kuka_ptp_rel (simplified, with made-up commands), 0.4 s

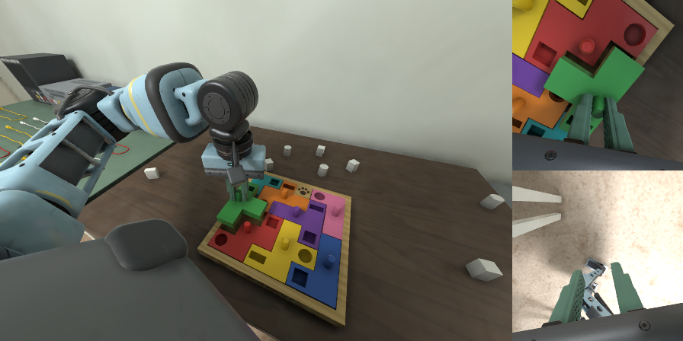R joints 122 135 -62 137 112 -104 -123, 169 -505 110, 1 1 -100, -79 -62 -1, 33. L joints 132 61 -79 131 103 -100 107, 395 251 79, 0 0 -100, -58 82 0, 15. Torso joints 263. Base. Head 40 40. Camera 221 54 373, 58 49 -65, 64 -77 0

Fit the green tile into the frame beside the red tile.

R: PTP_REL {A1 0.02, A2 0.03, A3 -0.06, A4 -0.04, A5 -0.04, A6 0.01, A7 -0.08}
L: PTP_REL {A1 -0.73, A2 -0.41, A3 -0.52, A4 0.61, A5 -0.73, A6 0.36, A7 1.70}
L: GRIP(0.0)
